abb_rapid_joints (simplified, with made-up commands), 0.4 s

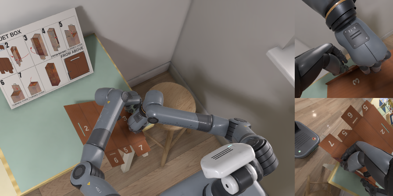R joints 25 32 -46 104 50 -79 -37, 469 -78 25, 2 -31 -95, 0 95 -31, 0, tips 18 43 121, 24 56 124, 6 57 124, -13 57 121. L joints 49 18 -52 70 85 -60 -51, 554 -86 57, -8 -14 -99, 1 99 -14, 6, tips 17 -36 124, 25 -59 124, 6 -58 124, -14 -59 121. Torso joints 764. Base. Camera 35 371 1482, 33 -33 -88, -50 -85 13
T_ROB_R: MoveAbsJ [24.6,32.0,-46.3,103.9,50.4,-79.5,-37.1], v10, fine, tool0;
T_ROB_R: g_MoveTo 0.0;
T_ROB_R: Set_thumb [18.0,43.3,121.3];
T_ROB_R: Set_index [24.3,56.3,124.0];
T_ROB_R: Set_middle [5.6,57.2,123.9];
T_ROB_R: Set_ring [-13.5,57.0,121.5];
T_ROB_L: MoveAbsJ [48.5,18.2,-52.1,70.3,85.4,-59.6,-50.5], v10, fine, tool0;
T_ROB_L: g_MoveTo 6.4;
T_ROB_L: Set_thumb [16.9,-35.5,123.6];
T_ROB_L: Set_index [24.6,-58.7,124.4];
T_ROB_L: Set_middle [5.6,-58.1,124.2];
T_ROB_L: Set_ring [-13.7,-59.3,121.2];
Set_torso [763.7];
Set_base [0.0,0.0,0.0];

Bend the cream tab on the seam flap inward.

T_ROB_R: MoveAbsJ [24.7,31.9,-46.4,103.5,50.4,-79.4,-37.3], v10, fine, tool0;
T_ROB_R: Set_thumb [21.1,62.2,112.4];
T_ROB_R: Set_index [23.4,42.9,118.3];
T_ROB_R: Set_middle [5.6,54.0,122.2];
T_ROB_R: Set_ring [-13.4,55.4,121.0];
T_ROB_L: MoveAbsJ [48.1,18.2,-51.9,69.2,85.8,-59.6,-52.0], v30, fine, tool0;
T_ROB_L: g_MoveTo 7.1;
T_ROB_L: Set_thumb [16.9,-34.8,123.8];
T_ROB_L: Set_index [24.4,-58.8,124.4];
T_ROB_L: Set_middle [5.6,-59.1,124.4];
T_ROB_L: Set_ring [-14.1,-59.1,121.2];
